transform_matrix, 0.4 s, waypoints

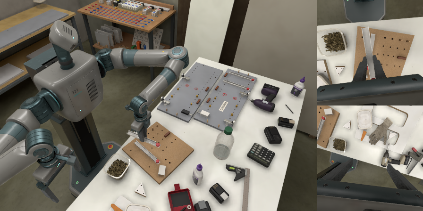R 425 -399 1165, 0 0 -100, 18 -98 0, 122. L 448 46 956, 1 0 -100, -8 100 0, 21. Base. Camera 939 -532 1971, -39 59 -71, 84 54 -2
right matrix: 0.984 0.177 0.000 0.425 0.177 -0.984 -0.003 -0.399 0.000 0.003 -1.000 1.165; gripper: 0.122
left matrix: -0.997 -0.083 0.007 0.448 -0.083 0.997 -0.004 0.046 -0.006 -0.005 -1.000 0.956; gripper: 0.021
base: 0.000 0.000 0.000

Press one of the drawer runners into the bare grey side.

right matrix: 0.984 0.177 0.000 0.424 0.177 -0.984 -0.003 -0.399 0.000 0.003 -1.000 1.165
left matrix: -0.843 -0.538 0.000 0.444 -0.538 0.843 0.002 0.178 -0.001 0.002 -1.000 0.969; gripper: 0.000
